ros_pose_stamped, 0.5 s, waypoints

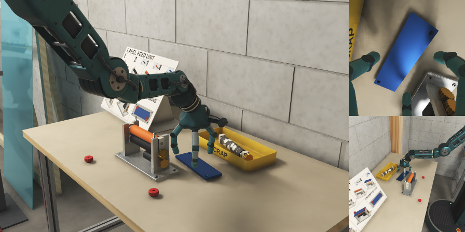R 605 -45 50, 0 0 -100, -91 41 0, 103, tips 0 -60 152, 52 30 153, -52 30 153. Base. Camera -306 -620 552, 77 55 -33, 58 -82 0
pose: {position: {x: 0.6053, y: -0.0447, z: 0.0498}, orientation: {x: 0.542, y: -0.841, z: -0.002, w: 0.000}}
gripper: {position: 0.1035}
thumb: {thumb_x: 0.0000, thumb_y: -0.0600, thumb_z: 0.1522}
index: {index_x: 0.0520, index_y: 0.0300, index_z: 0.1527}
middle: {middle_x: -0.0520, middle_y: 0.0300, middle_z: 0.1529}
base: {forward: 0.0000, left: 0.0000, turn_left: 0.000}

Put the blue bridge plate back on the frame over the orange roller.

pose: {position: {x: 0.6053, y: -0.0454, z: 0.0157}, orientation: {x: 0.538, y: -0.843, z: -0.001, w: -0.001}}
gripper: {position: 0.1038}
thumb: {thumb_x: 0.0000, thumb_y: -0.0602, thumb_z: 0.1522}
index: {index_x: 0.0521, index_y: 0.0305, index_z: 0.1527}
middle: {middle_x: -0.0521, middle_y: 0.0305, middle_z: 0.1529}
base: {forward: 0.0000, left: 0.0000, turn_left: -0.001}
